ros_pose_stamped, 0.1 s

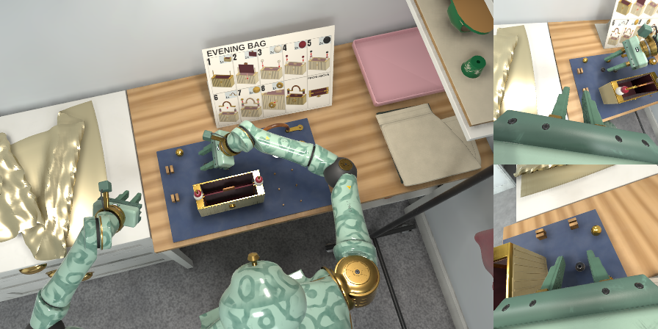R 611 -31 83, 17 64 -75, 96 -27 0, 42. L 534 196 247, 51 -36 -78, -57 -82 1, 24. Base. Camera 148 23 1386, 29 -13 -95, -40 -92 0
right_pose: {position: {x: 0.6112, y: -0.0309, z: 0.0834}, orientation: {x: -0.744, y: -0.565, z: -0.281, w: 0.217}}
right_gripper: {position: 0.0420}
left_pose: {position: {x: 0.5345, y: 0.1963, z: 0.2470}, orientation: {x: 0.901, y: -0.282, z: 0.313, w: 0.104}}
left_gripper: {position: 0.0243}
base: {forward: 0.0000, left: 0.0000, turn_left: 0.000}

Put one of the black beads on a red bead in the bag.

right_pose: {position: {x: 0.6105, y: -0.0314, z: 0.0717}, orientation: {x: -0.739, y: -0.571, z: -0.282, w: 0.219}}
left_pose: {position: {x: 0.5342, y: 0.1961, z: 0.2473}, orientation: {x: 0.901, y: -0.283, z: 0.314, w: 0.104}}
base: {forward: 0.0001, left: -0.0001, turn_left: 0.000}
